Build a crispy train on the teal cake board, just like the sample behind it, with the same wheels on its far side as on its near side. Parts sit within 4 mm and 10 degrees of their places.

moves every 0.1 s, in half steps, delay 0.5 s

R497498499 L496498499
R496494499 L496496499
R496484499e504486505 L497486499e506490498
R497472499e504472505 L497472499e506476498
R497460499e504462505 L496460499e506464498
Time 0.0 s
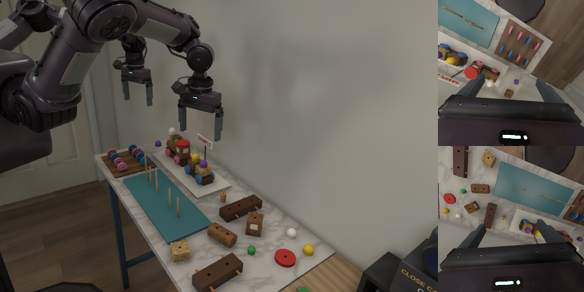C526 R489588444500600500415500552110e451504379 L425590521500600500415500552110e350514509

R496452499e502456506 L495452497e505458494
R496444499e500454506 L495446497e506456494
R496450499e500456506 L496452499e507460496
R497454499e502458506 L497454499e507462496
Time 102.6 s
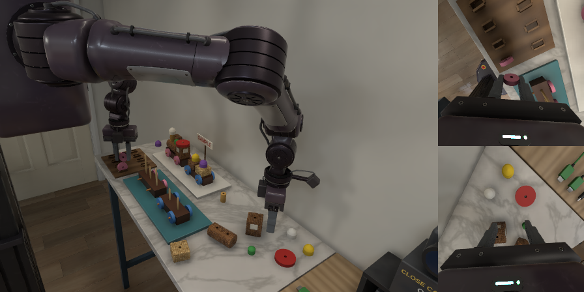C526 R541635406500600500479500402057e511521353 L417635486500600500600500503030e371530534

L533508444500538500500e575516464
L530510449500538500500e565514465
L528512454500536500500e558512463
L523514459497536499500e546510465
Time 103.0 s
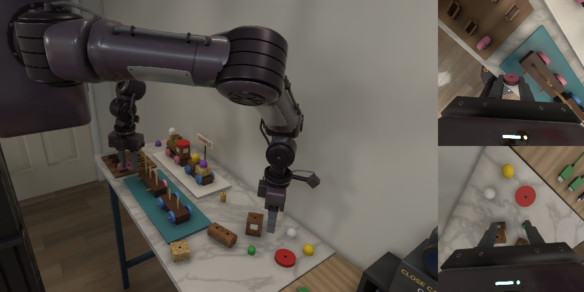C526 R541635406500600500479500402057e511521353 L426636473500600500597500474030e391535531

L517514467497536499500
L512514477499536498500
L508514485500534500500
L504514492500524500500
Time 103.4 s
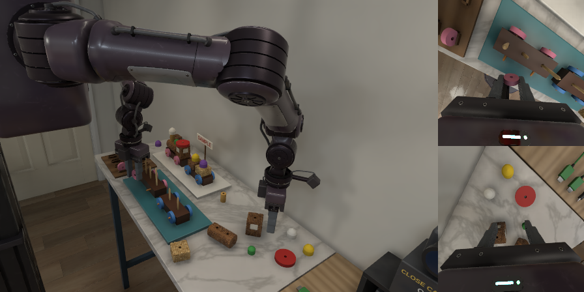C526 R541635406500600500479500402057e511521353 L434638461500600500585500447030e408538523

L499514498499512498500
hold
L496502501
L497500499500500500500
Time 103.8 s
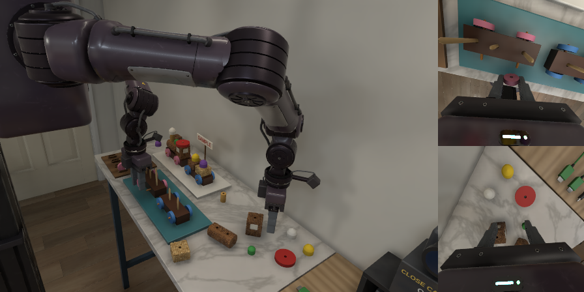C526 R541635406500600500479500402057e511521353 L439642453500600500567500426030e417540517

hold
L498500501
L501510502
L501518504
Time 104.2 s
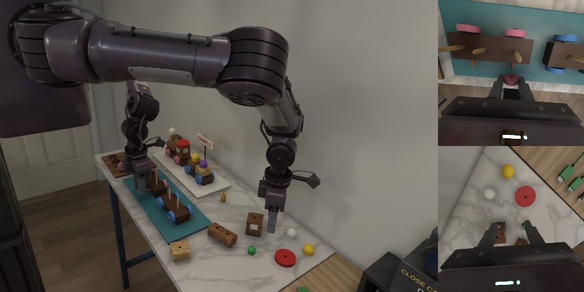C526 R541635406500600500479500402057e511521353 L439644452500600500558500418030e418541515

L504516505
L509510508
L511504507500498500500
L511500509
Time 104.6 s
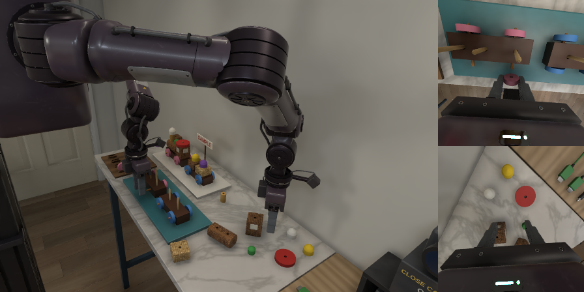C526 R541635406500600500479500402057e511521353 L439645452500600500558500418030e419541515

L512498511
L511498509
L506498506
hold
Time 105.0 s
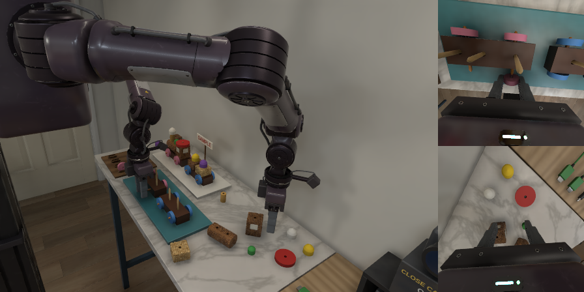C526 R541635406500600500479500402057e511521353 L441648453500600500558500418030e418543515

hold
hold
L497500499500500500520
hold
